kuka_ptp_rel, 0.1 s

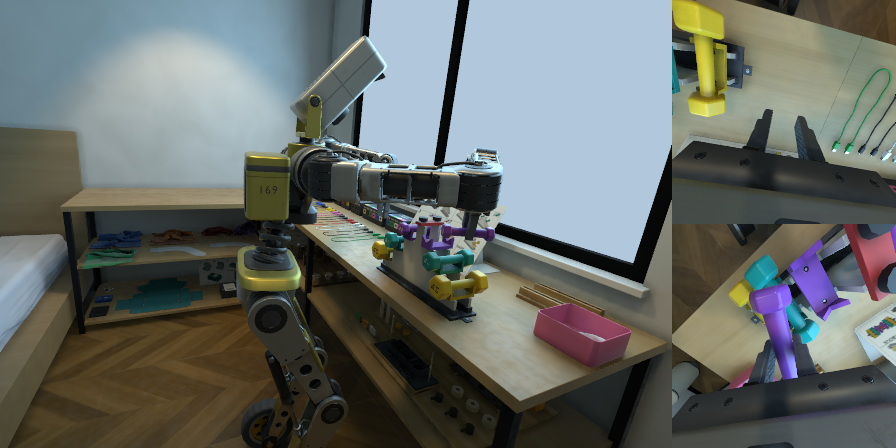R joints 93 40 -84 92 -85 94 -111, 483 -165 231, 2 8 -100, 28 96 9, 24. L joints 105 60 -107 109 -84 84 -124, 419 270 182, 0 0 -100, -14 99 0, 32. Torso joints 407. Base. Camera -147 -930 471, 29 92 -25, 96 -28 8

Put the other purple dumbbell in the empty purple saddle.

R: PTP_REL {A1 0.23, A2 -1.18, A3 0.64, A4 0.76, A5 0.55, A6 0.01, A7 -2.02}
R: GRIP(0.4)
